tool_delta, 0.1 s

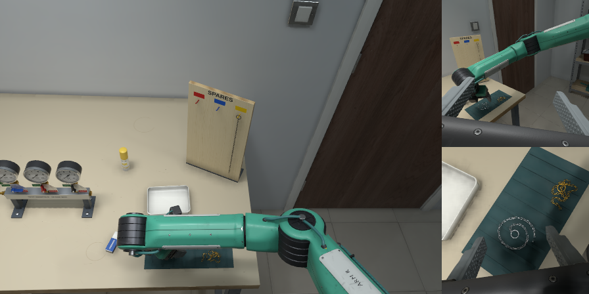R -52 975 492, 36 86 35, 70 -1 -71, 83. L -175 683 77, 69 7 72, 69 24 -69, 110. Camera 1034, 7 75 65, 100 -9 0

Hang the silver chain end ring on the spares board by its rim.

R501498517499500501460 L500500500
